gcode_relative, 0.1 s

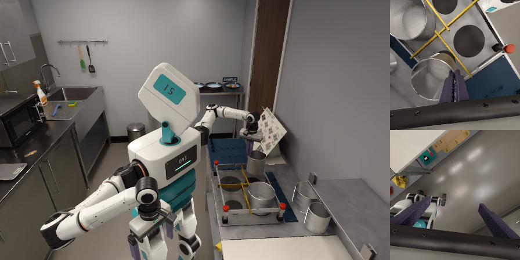R 330 -330 310, 0 0 -100, 0 -100 0, 128. L 217 509 207, 0 0 -100, -97 -24 0, 4. Base. Camera 781 -631 1046, -58 66 -47, 75 66 -1

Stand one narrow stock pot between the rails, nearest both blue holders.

T2 G91 G1 X-0.1 Y-0.2 Z-10.4 A-0.1 B-0.3 C-0.5 S0.0
